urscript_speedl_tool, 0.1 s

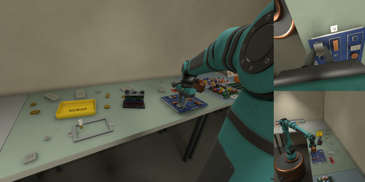R 308 384 652, 0 100 -1, -46 1 89, 28. Base. Camera 436, 4 44 90, 100 -8 0

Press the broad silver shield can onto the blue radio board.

speedl(in_tool([-0.001, 0.001, 0.026, 0.00, 0.00, 0.00]), a=5)
rq_move(253)
set_base([0.000, 0.000, 0.00])
